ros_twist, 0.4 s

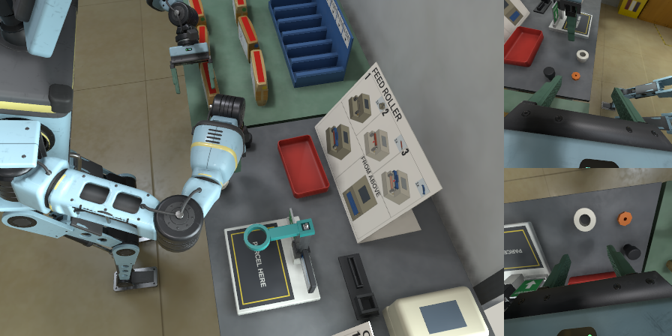R 492 -119 897, 0 0 -100, -12 99 0, 68. L 418 115 950, 0 -81 -58, -100 1 -1, 93. Base. Camera 439 -758 1875, 9 52 -85, 98 -18 -1

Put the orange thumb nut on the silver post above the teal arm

right_twist: {linear: {x: -0.054, y: 0.177, z: -0.109}, angular: {x: -0.02, y: 0.00, z: 0.08}}
right_gripper: {position: 0.068}
left_twist: {linear: {x: 0.000, y: 0.000, z: 0.000}, angular: {x: 0.00, y: 0.00, z: 0.00}}
left_gripper: {position: 0.093}
cmd_vel: {linear: {x: 0.000, y: 0.000}, angular: {z: 0.000}}
